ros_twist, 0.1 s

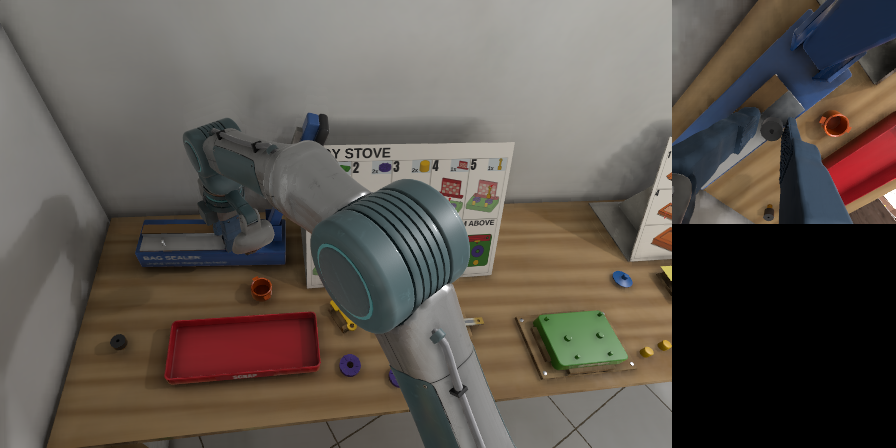R 675 -25 83, 0 0 -100, -100 5 0, 31. Base. Camera 219 172 752, 43 -46 -78, -65 -76 9

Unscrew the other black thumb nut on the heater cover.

twist: {linear: {x: 0.009, y: 0.027, z: 0.001}, angular: {x: 0.06, y: -0.03, z: -2.07}}
gripper: {position: 0.031}
cmd_vel: {linear: {x: 0.000, y: 0.000}, angular: {z: 0.00}}
